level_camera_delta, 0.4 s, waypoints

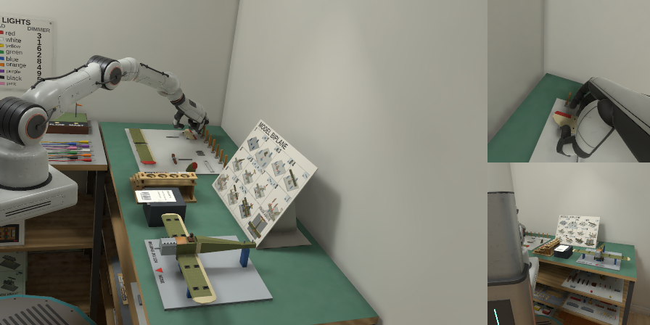R -131 762 2160, -9 93 36, 96 -1 26, 27, tips 23 33 155, 23 101 157, 9 61 105, -14 57 94, -30 55 84. Base. Camera 793, 6 38 92, 99 -16 0

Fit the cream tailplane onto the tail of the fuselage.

R498526500500501499501i500499500m500500500r500500500l500500500 B500500500
